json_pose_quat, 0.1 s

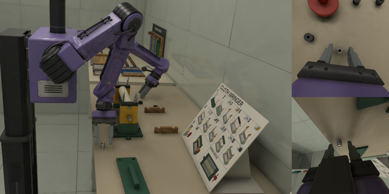R 237 -177 29, -2 -53 -85, 100 -4 0, 47. L 508 441 30, -53 -1 -85, 0 100 -1, 48. Base. Camera 146 -1285 605, 21 92 -32, 98 -19 8
{"right": {"position": [0.237, -0.177, 0.029], "rotation": [0.190, 0.693, 0.667, -0.197], "gripper": 0.047}, "left": {"position": [0.508, 0.441, 0.030], "rotation": [0.275, -0.001, -0.962, 0.004], "gripper": 0.048}, "base": [0.000, 0.000, 0.000]}

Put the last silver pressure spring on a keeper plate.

{"right": {"position": [0.237, -0.177, 0.020], "rotation": [0.190, 0.693, 0.667, -0.195]}, "left": {"position": [0.508, 0.441, 0.020], "rotation": [0.273, 0.000, -0.962, 0.003]}}
